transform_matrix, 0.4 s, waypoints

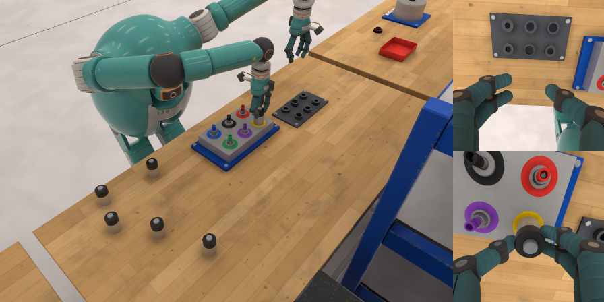R 446 147 963, -1 4 -100, -29 96 4, 25, tips 0 -21 144, 12 21 146, -12 21 146. L 417 374 1072, -1 0 -100, 3 -100 0, 40, tips 0 29 145, 12 -28 147, -12 -27 146. Base. Camera 1052 -603 1700, -52 50 -70, 71 71 -2
right matrix: -0.957 -0.291 -0.012 0.446 -0.291 0.956 0.036 0.147 0.001 0.038 -0.999 0.963; gripper: 0.025; thumb: 0.000 -0.021 0.144; index: 0.012 0.021 0.146; middle: -0.012 0.021 0.146
left matrix: 1.000 0.028 -0.005 0.417 0.028 -1.000 0.004 0.374 -0.005 -0.005 -1.000 1.072; gripper: 0.040; thumb: 0.000 0.029 0.145; index: 0.012 -0.028 0.147; middle: -0.012 -0.027 0.146
base: 0.000 0.000 0.000

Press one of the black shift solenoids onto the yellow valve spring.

right matrix: -0.956 -0.292 -0.020 0.446 -0.292 0.956 0.028 0.147 0.011 0.032 -0.999 0.957; gripper: 0.011; thumb: 0.000 0.015 0.123; index: 0.012 -0.009 0.132; middle: -0.012 -0.009 0.132
left matrix: 1.000 0.027 -0.006 0.419 0.027 -1.000 0.004 0.374 -0.006 -0.004 -1.000 1.071; index: 0.012 -0.027 0.147
